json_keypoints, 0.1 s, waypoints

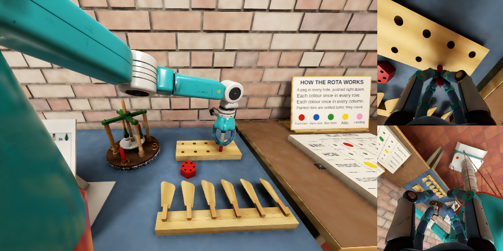R 300 -299 1256, 11 40 -91, -87 48 11, 40, tips 0 -26 123, 27 0 123, 0 27 123, -27 0 123. L 542 280 854, 0 0 -100, 89 45 0, 8, tips 0 10 123, 10 0 122, 0 -11 123, -11 0 123. Base. Head 46 28. Camera 140 66 1165, 61 64 -47, 72 -70 0
{"right": {"points": [287.0, -346.9, 1365.1, 325.6, -312.9, 1252.6, 273.7, -284.3, 1259.3], "thumb": [0.0, -26.4, 123.4], "index": [26.7, 0.0, 123.0], "middle": [0.0, 26.7, 123.0], "ring": [-26.8, 0.0, 122.9]}, "left": {"points": [542.1, 280.4, 973.6, 554.6, 286.2, 853.6, 529.7, 273.8, 853.7], "thumb": [0.0, 10.3, 122.9], "index": [10.5, 0.0, 122.4], "middle": [0.0, -10.9, 123.0], "ring": [-10.9, 0.0, 122.7]}, "base": [0.0, 0.0, 0.000], "head": [0.802, 0.487]}

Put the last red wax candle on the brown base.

{"right": {"points": [285.8, -345.8, 1365.8, 324.3, -312.9, 1253.0, 273.0, -284.1, 1259.4], "thumb": [0.0, -26.5, 123.4], "index": [27.2, 0.0, 122.9], "middle": [0.0, 26.8, 122.9], "ring": [-26.9, 0.0, 122.8]}, "left": {"points": [531.8, 293.0, 1000.7, 541.4, 296.4, 880.8, 523.4, 287.7, 880.7], "thumb": [0.0, -7.3, 111.8], "index": [-13.4, 0.0, 105.5], "middle": [0.0, 15.0, 104.9], "ring": [13.1, 0.0, 106.7]}, "base": [0.0, 0.0, -0.001], "head": [0.795, 0.487]}
